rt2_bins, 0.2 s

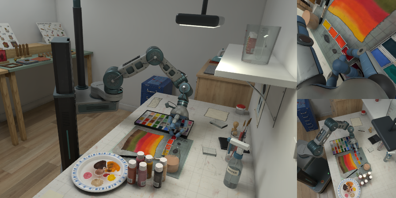R 407 -434 27, -39 -46 -80, 52 61 -60, 84, tips 0 -126 136, 14 0 158, 0 -23 98, -14 0 158. Base. Camera -73 -1317 629, 31 87 -38, 95 -31 6

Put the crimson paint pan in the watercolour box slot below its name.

0 128 128 128 128 128 128 121 128 128 128 122 128 126 128 128 128 134 128 126 128 128 128
